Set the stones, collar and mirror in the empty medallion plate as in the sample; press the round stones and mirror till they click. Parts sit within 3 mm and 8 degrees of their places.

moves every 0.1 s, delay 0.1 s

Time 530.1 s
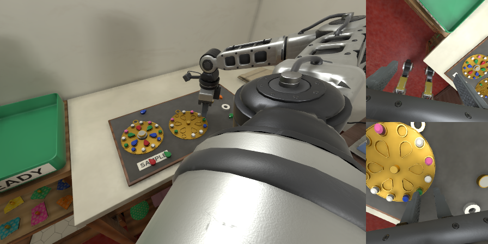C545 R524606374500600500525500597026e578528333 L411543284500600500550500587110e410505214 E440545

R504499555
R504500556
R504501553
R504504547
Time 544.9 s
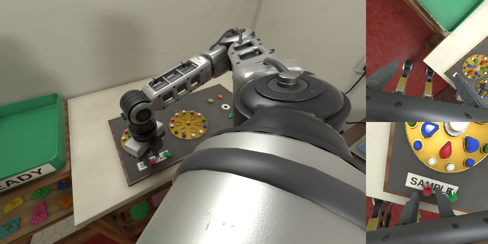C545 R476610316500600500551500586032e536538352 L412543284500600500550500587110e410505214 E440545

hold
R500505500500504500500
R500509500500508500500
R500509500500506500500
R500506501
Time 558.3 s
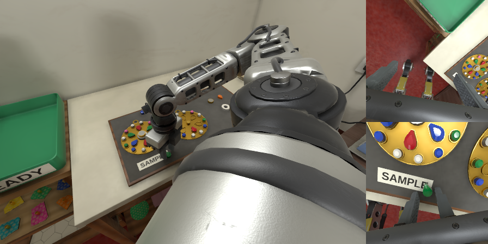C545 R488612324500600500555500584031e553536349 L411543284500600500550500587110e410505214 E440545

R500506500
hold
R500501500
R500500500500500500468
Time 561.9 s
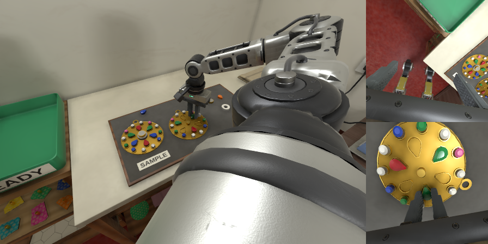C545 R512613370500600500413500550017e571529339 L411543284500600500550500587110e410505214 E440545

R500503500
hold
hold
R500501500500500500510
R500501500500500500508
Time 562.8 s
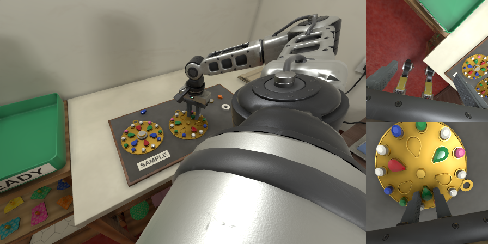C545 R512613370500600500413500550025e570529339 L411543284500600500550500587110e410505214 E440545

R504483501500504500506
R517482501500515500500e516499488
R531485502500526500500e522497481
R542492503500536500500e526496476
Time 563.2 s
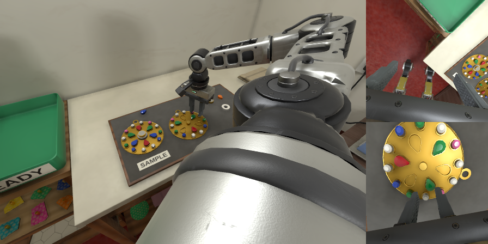C545 R517607370500600500422500562031e574529337 L411543284500600500550500587110e410505214 E440545

R547497503500541500500e524494475
R549500503500543500500e523495474
R550500503499544500500
R549500504500544500500
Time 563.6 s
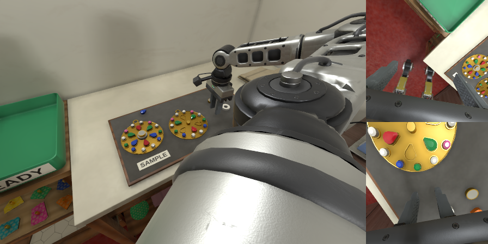C545 R536606372500600500470500596031e585526326 L412543284500600500550500587110e410505214 E440545

R549501503500543500500
R549500503500543500500e513498479
R550500503500543500500e511500481
R549500503500543499500e509499483
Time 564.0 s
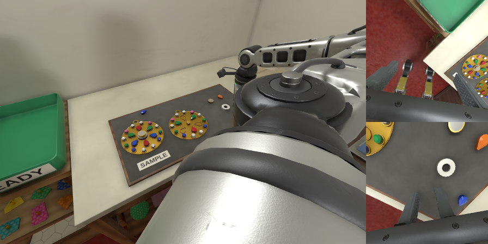C545 R560606373499600500541500591031e592525314 L411544284500600500550500587110e410505214 E440545

R548501503500542499500e506499488
R543504503500538500500e505501490
R536508503500531500500
R523510502500520500500
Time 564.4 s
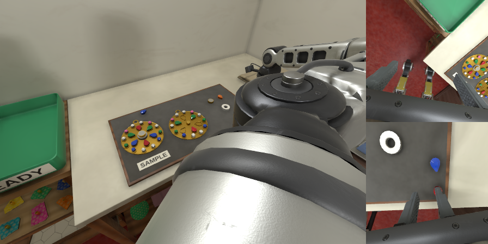C545 R577607375500600500580500560031e594525310 L412543284500600500550500587110e410505214 E440545

R511510501500510500500
hold
R501502500
hold
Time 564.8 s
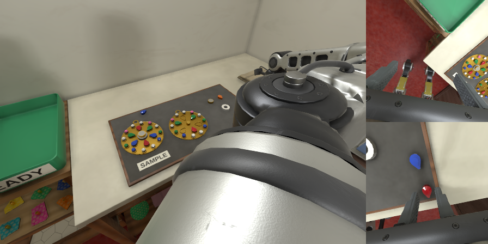C545 R581610375500600500588500548031e594526310 L411544284500600500550500587110e410505214 E440545

hold
R499505500
R499509500
R500509501
R500506500
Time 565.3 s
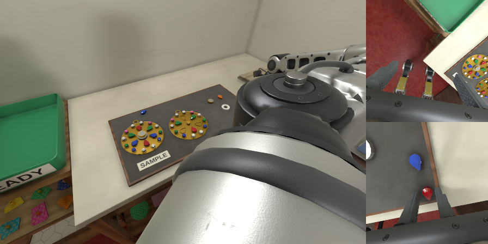C545 R581613375500600500588500548031e594527311 L411544284500600500550500587110e410505214 E440545

R500503500
hold
hold
R500500500500500500468
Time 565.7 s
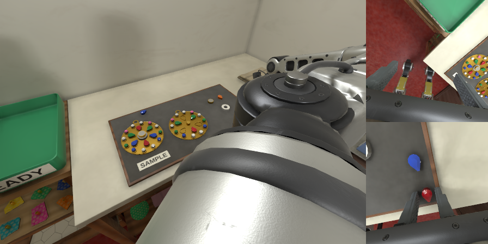C545 R581614375500600500588500548031e594527311 L411544284500600500550500587110e410505214 E440545

hold
hold
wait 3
R500492500
R497483500
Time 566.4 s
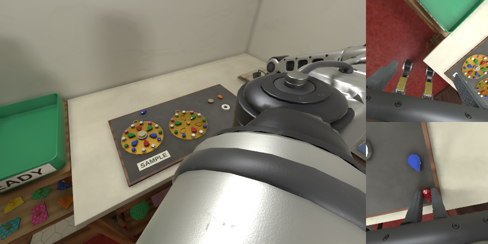C545 R581614375500600500588500548017e594527311 L411544284500600500550500587110e410505214 E440545

R485477499
R472477498
R460486498
R453495498500499500500e494500512
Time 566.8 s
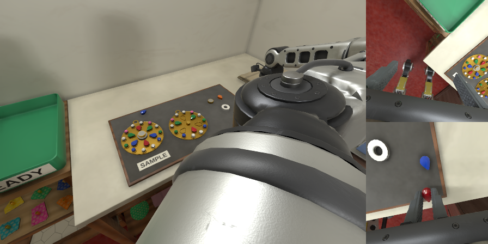C545 R573605375500600500588500548017e594523311 L411544284500600500550500587110e410505214 E440545

R450500497
R450500497
R451500497
R450500498
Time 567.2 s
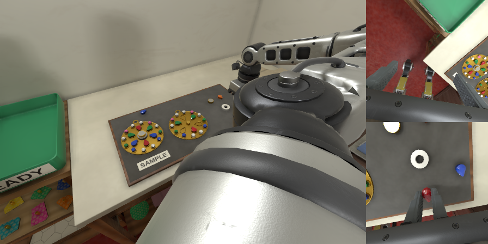C545 R552604373500600500587500549017e590523319 L411543284500600500550500587110e410505214 E440545

R450501497500499500500
R451501497
R451500497e481511524
R450500497
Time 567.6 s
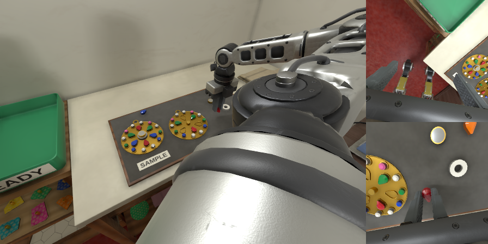C545 R534604372500600500587499549017e584524327 L412543284500600500550500587110e410505214 E440545

R450500498
R452501498
R456504498500499501500
R463508498
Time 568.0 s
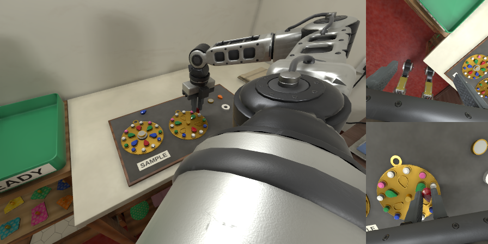C545 R510605371500600500587500549017e570529340 L412544284500600500550500587110e410505214 E440545

R475510498
R487510499500500500500
R495507500
R499503500
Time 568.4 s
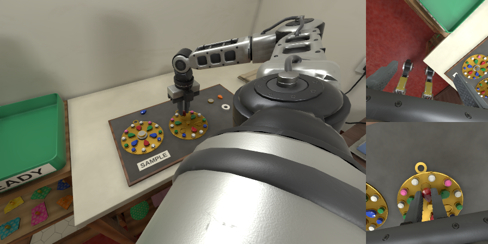C545 R501609370500600500587500550017e564531344 L411544284500600500550500587110e410505214 E440545

hold
hold
R500505500
R500510499
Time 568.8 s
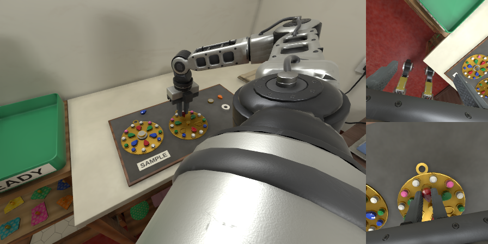C545 R501610370500600500587500550017e564531344 L411544284500600500550500587110e410505214 E440545

R500509499
R500506500
R501505501
R501504501
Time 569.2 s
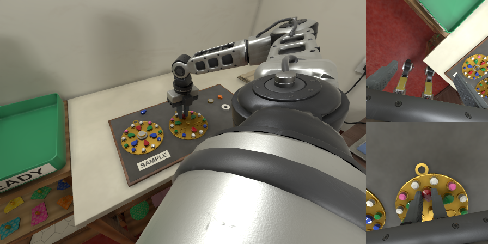C545 R501613370500600500587500550017e563531344 L411544284500600500550500587110e410505214 E440545

R500502500
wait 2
R500501500500500500510
R500501500500500500509
hold
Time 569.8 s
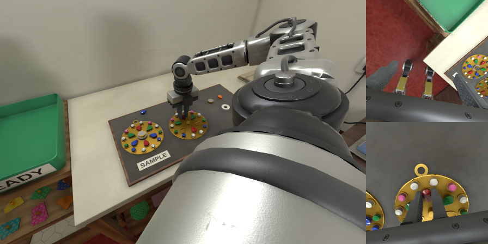C545 R501613370500600500587500550027e563532344 L411544284500600500550500587110e410505214 E440545

hold
R500496500
R500488500
R493483501500506500506
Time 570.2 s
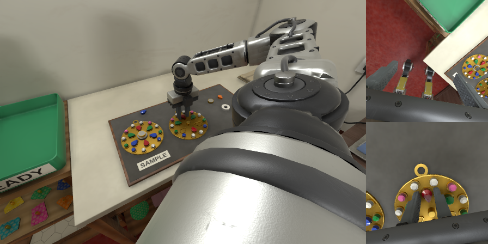C545 R501613370500600500587500550026e563532344 L411544284500600500550500587110e410505214 E440545

R481484503500516500500
R468489506500526500500
R459495508500533500500
R455499508500537500500
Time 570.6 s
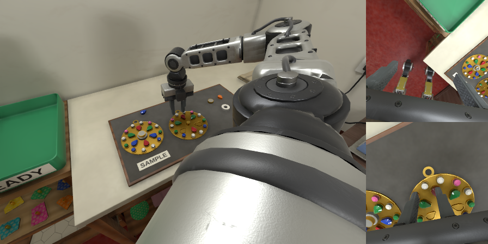C545 R492606372500600500597500525032e555533348 L411544284500600500550500587110e410505214 E440545

R455500507500538500500
R455500508500539500500
R455500508500539500500e456505508
R457502507500536500500e458502505
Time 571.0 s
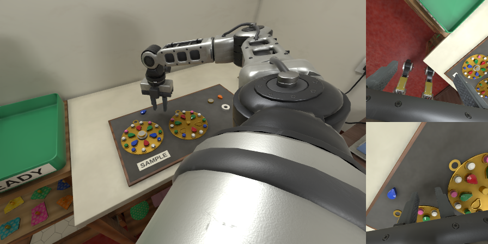C545 R475606375500600500597500476032e541536352 L411544284500600500550500587110e410505214 E440545

R462504507501532500500
R472507505501525500500
R483509503500515501500
R493509502500507501500
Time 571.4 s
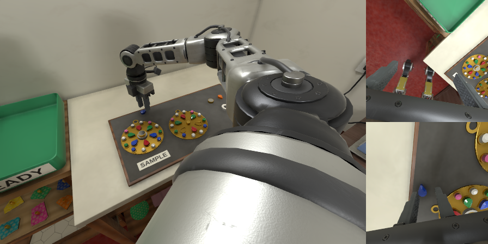C545 R458608377501600500574500433032e523538353 L412543284500600500550500587110e410505214 E440545

R498505501
hold
hold
R500505500
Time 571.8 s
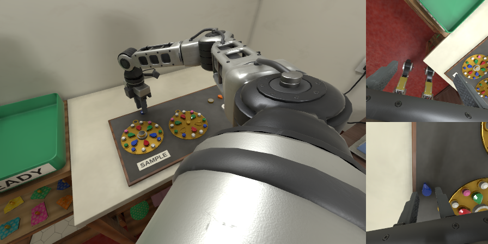C545 R457610378500600500572500430032e523539353 L411543284500600500550500587110e410505214 E440545

R500510501
R500510501
R499506500
hold
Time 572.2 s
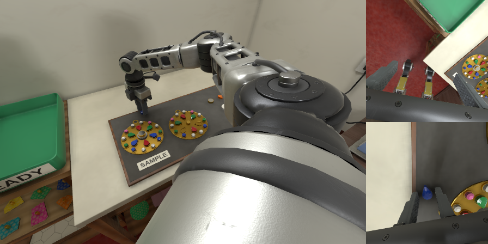C545 R457613378500600500572500430032e522540353 L412543284500600500550500587110e410505214 E440545

hold
R500500500500500500468
hold
hold
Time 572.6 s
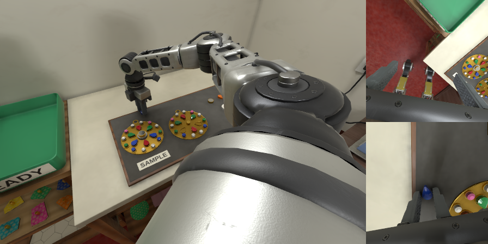C545 R457614378500600500572500430018e522540353 L411543284500600500550500587110e410505214 E440545

hold
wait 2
R500492500
R502483499500498500500
R513478497500486500500
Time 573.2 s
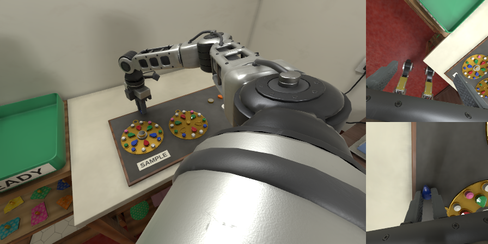C545 R457611378500600500572500431017e522540353 L411543284500600500550500587110e410505214 E440545

R525479493500473500500
R535486490500462500500
R541495488500455499500
R543500487500452499500
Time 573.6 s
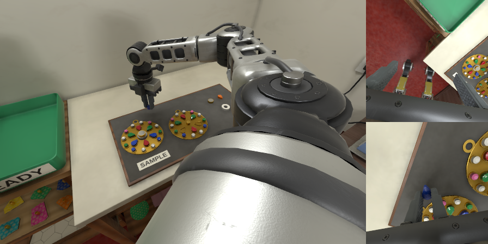C545 R468604375500600501594501467017e533537353 L411543284500600500550500587110e410505214 E440545

R543500487499452500500
R543500488499452500500
R543501488499452500500
R543500487500452500500
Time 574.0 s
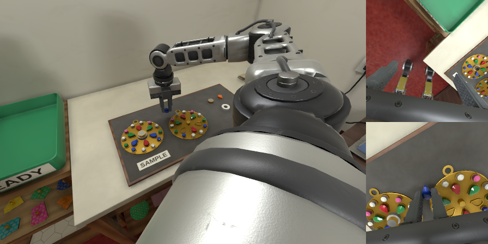C545 R486604370499600500593500536017e552534349 L411543284500600500550500587110e410505214 E440545

R543500487500452499500
R543500487500452499500
R543501488500452499500e535492477
R539503489500456500500e530493477
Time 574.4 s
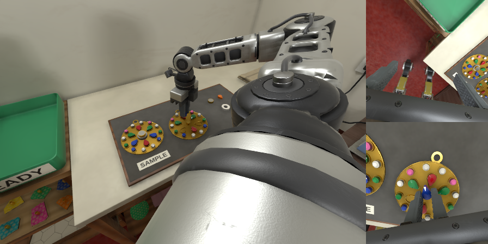C545 R507604364500600500540499592017e572528339 L411543284500600500550500587110e410505214 E440545

R532506490499463500500e524495480
R522510494499475500500
R512511497500486500500
R505507499
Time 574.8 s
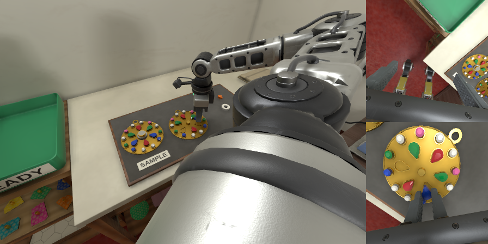C545 R517608361500600500502500600017e578527333 L412543284500600500550500587110e410505214 E440545

hold
R499500500500500500500
hold
hold
hold
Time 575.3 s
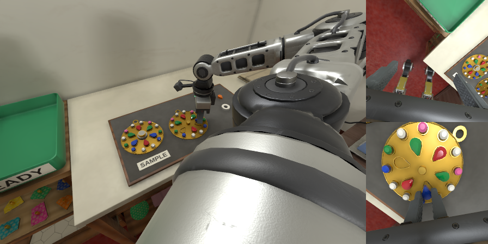C545 R517609361500600500500500600017e578527333 L411543284500600500550500587110e410505214 E440545

R500505501
R501510501
R501510501
R500507500
R500505500
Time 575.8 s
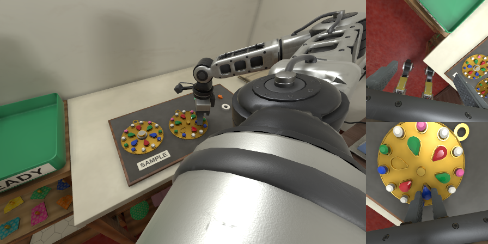C545 R518612361500600500500500600017e577527334 L411543284500600500550500587110e410505214 E440545

R500504500
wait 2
R500502500500500500510
R500502500500500500508
hold
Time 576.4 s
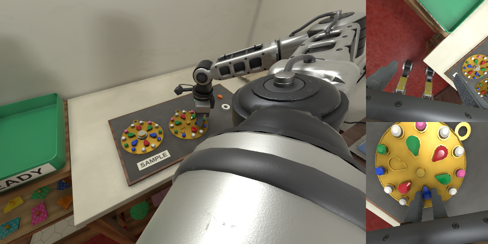C545 R518613361500600501500499600017e577527334 L411543284500600500550500587110e410505214 E440545

hold
hold
hold
R500498500
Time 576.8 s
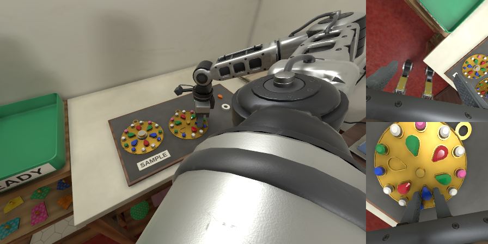C545 R518613361500600500500500600025e577527334 L411543284500600500550500587110e410505214 E440545

R500491500
R502484501500501500506
R513482506500506500500
R526485513500511500500
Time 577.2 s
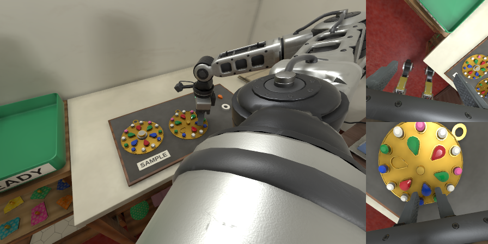C545 R520608362500600500504500600031e580526332 L411543284500600500550500587110e410505214 E440545

R538491519500515500500
R543497523500518500500e515498483
R546500524500519500500e512499485
R546501523500519500500e509499488
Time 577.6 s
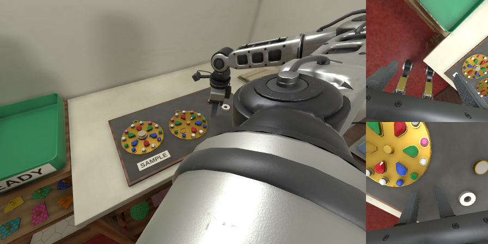C545 R537606371499600500528500596031e586525325 L411544284500600500550500587110e409505214 E440545

R547500523500519499500e508500489
R546499524500519500500
R546500523500518500500
R545501523500518500500
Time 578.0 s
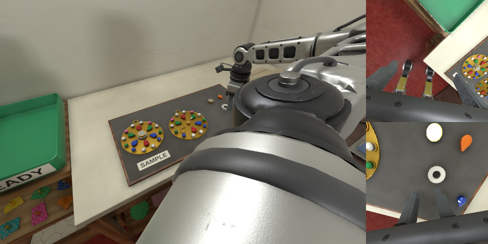C545 R557606381499600500553500585031e588525321 L411543284500600500550500587110e410505214 E440545

R541504521500517499500
R535507518500514499500
R523509512501509500500
R513510506501505500500
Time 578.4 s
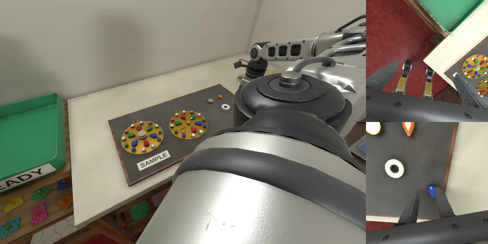C545 R571608388500600500570500572031e587526323 L411543284500600500550500587110e410505214 E440545

hold
R501502501
hold
hold
R499506499500507500500
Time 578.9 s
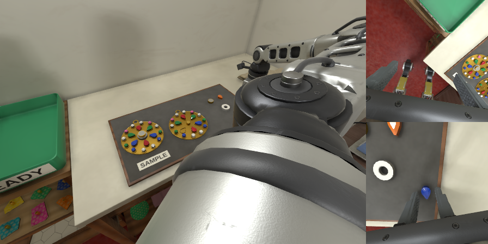C545 R573610389500600500571500571031e586527324 L411543284500600500550500587110e410505214 E440545

R499511498500512500500
R499510498500510500500
R500506499
hold
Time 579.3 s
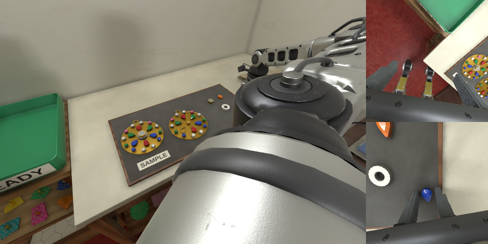C545 R572614388500600500579500561031e586527325 L411543284500600500550500587110e410505214 E440545

R500501500
hold
R500500500500500500468
R500500500
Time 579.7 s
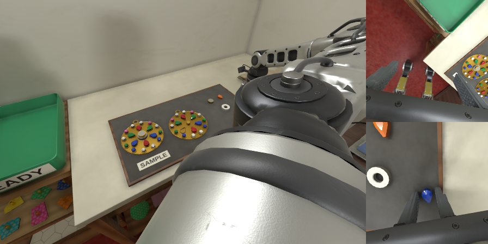C545 R572614388500600500579500561023e586527325 L411543284500600500550500587110e410505214 E440545

hold
hold
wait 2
R500492500
R498483499500498500500
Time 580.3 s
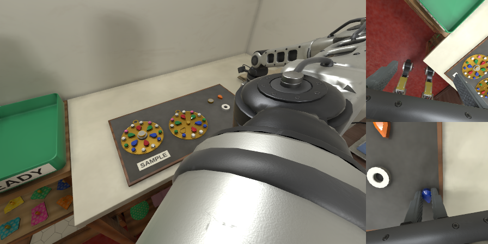C545 R572613388500600500579500561017e586527324 L411543284500600500550500587110e410505214 E440545

R487477493500490500500e507495490
R475477487500480500500e507495490
R464485482500472500500e505495492
R458495478499468500500e501497498
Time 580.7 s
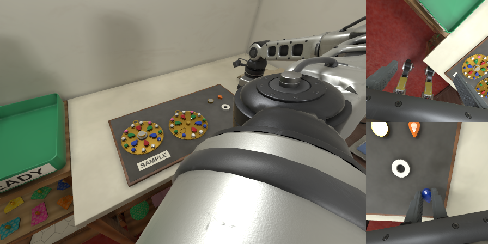C545 R563604383500600501561500580017e589525321 L411544284500600500550500587110e410505214 E440545

R456500477499466500500e499498501
R456501477500465500500e497499504
R456500477500465500500e496500506
R455500477500466500500e494501509
